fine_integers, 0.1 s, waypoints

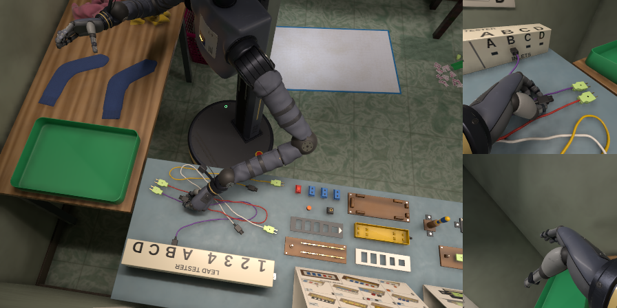R 536 -170 432, 57 82 -6, 80 -53 28, 96, tips 15 -12 123, 21 106 124, 4 106 125, -13 107 122, -28 104 102. L 449 375 17, 37 -52 -77, -81 -58 0, 5, tips 15 -34 124, 15 -64 125, 7 -44 67, -10 -41 59, -21 -40 54. Base. Camera 522 787 1383, -22 -33 -92, -86 52 2
53633,-17000,43213,-16216,-11692,-17828,9600,1494,-1204,12306,2112,10564,12424,394,10633,12532,-1255,10668,12163,-2815,10436,10223,44922,37502,1671,23981,-12293,8631,519,1522,-3391,12382,1508,-6413,12506,662,-4408,6705,-995,-4061,5938,-2131,-4022,5386,0,0,0

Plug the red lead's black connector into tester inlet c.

53626,-17035,43209,-16215,-11692,-17829,9600,1492,-1200,12307,2113,10562,12425,393,10631,12533,-1256,10666,12164,-2815,10434,10224,45255,37712,5497,23842,-11492,9691,0,1694,-5107,11750,1808,-4601,11894,662,-4407,6381,-1002,-4127,5766,-2151,-4118,5112,-2,1,-6
